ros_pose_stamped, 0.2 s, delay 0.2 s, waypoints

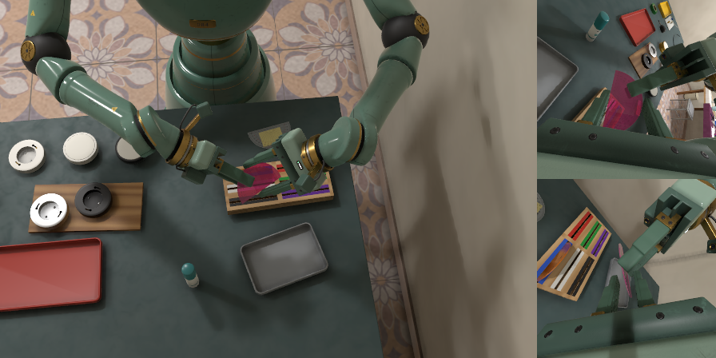R 555 106 161, 20 82 -53, 34 45 82, 24. L 549 135 161, 7 -79 -61, -68 -49 55, 54. Camera 1023 150 1191, -42 0 -91, -2 100 1
right_pose: {position: {x: 0.5550, y: 0.1065, z: 0.1611}, orientation: {x: 0.202, y: 0.852, z: 0.483, w: 0.001}}
right_gripper: {position: 0.0245}
left_pose: {position: {x: 0.5491, y: 0.1347, z: 0.1611}, orientation: {x: 0.841, y: -0.311, z: 0.191, w: 0.400}}
left_gripper: {position: 0.0541}

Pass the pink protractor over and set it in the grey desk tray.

right_pose: {position: {x: 0.5462, y: 0.0658, z: 0.1878}, orientation: {x: 0.204, y: 0.853, z: 0.481, w: -0.001}}
left_pose: {position: {x: 0.5511, y: 0.1354, z: 0.1607}, orientation: {x: 0.843, y: -0.306, z: 0.190, w: 0.400}}
left_gripper: {position: 0.0483}
